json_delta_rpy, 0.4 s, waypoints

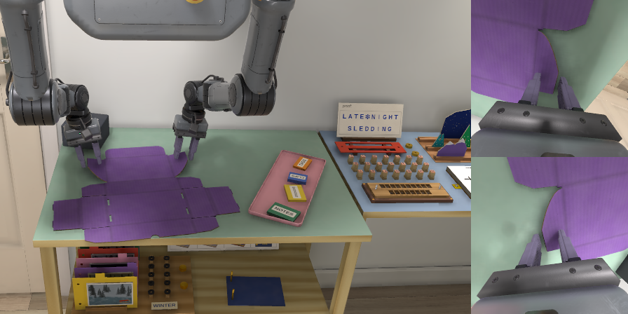R 405 -129 31, -1 17 -98, -5 98 17, 36. L 393 147 30, 0 -18 -98, -4 98 -18, 36. Base. Camera -1019 105 870, 83 -23 -50, -22 -97 8

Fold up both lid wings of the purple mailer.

{"right": {"position": {"x": -1.6, "y": 20.1, "z": 5.0}, "rotation": {"roll": 11.3, "pitch": 0.7, "yaw": 0.0}}, "left": {"position": {"x": 1.0, "y": -19.7, "z": 5.1}, "rotation": {"roll": -11.2, "pitch": -0.7, "yaw": 0.0}}, "base": {"forward": -0.2, "left": -0.1, "turn_left": 0.0}}
